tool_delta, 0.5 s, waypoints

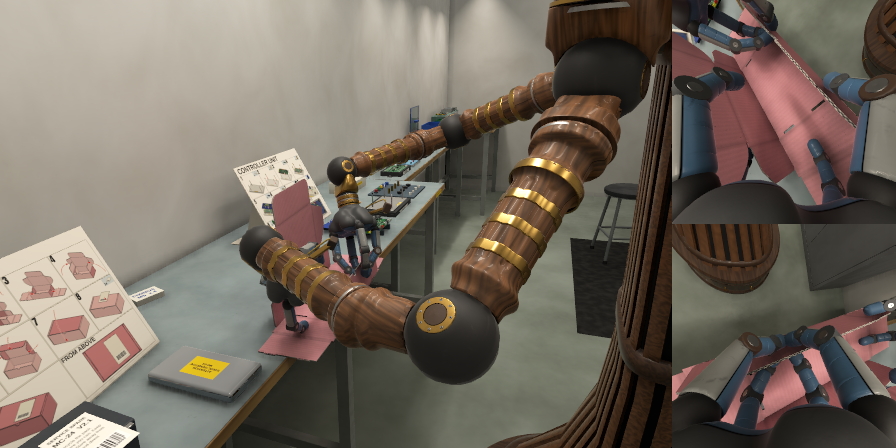R 49 508 1163, 16 85 -51, -96 2 -26, 4, tips 0 -8 178, 14 0 175, 1 16 176, -17 3 176. L -78 492 1017, 24 67 70, 94 3 -35, 145, tips 0 83 179, 82 0 179, 0 -82 179, -71 0 179. Base. Camera 1362, -1 31 95, 100 4 0

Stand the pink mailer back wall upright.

R500501499500500500507t500496500i504501500m500503500r496500500 L496506506505506506505t500502500i502500500m501497500r450500491 B500500500
